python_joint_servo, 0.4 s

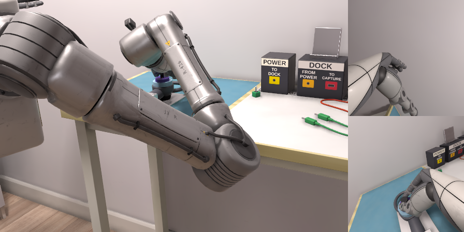R joints 44 25 -33 127 -158 87 -78, 544 75 886, 23 75 -62, 96 -30 -1, 6, tips 16 34 134, 17 63 135, 7 48 69, -11 45 61. L joints -11 43 73 126 -100 70 -90, 386 531 1107, 84 -54 4, -54 -83 17, 104, tips 9 10 133, 25 -112 135, 6 -113 135, -11 -113 131. Torso joints 568. Base. Camera -121 -846 1185, 56 75 -36, 78 -62 -7
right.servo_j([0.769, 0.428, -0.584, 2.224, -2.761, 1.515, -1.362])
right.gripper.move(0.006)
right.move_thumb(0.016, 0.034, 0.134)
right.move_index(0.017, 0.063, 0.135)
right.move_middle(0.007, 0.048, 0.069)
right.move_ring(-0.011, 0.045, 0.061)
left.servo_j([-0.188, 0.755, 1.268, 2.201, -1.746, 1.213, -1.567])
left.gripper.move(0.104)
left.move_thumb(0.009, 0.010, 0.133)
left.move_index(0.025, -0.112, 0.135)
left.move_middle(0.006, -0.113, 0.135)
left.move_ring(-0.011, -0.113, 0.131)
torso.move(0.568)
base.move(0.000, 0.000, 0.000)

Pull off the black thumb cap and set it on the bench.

right.servo_j([0.813, 0.425, -0.559, 2.230, -2.726, 1.558, -1.355])
right.gripper.move(0.000)
right.move_thumb(0.020, 0.065, 0.121)
right.move_index(0.023, 0.034, 0.121)
right.move_middle(0.007, 0.049, 0.067)
right.move_ring(-0.011, 0.047, 0.060)
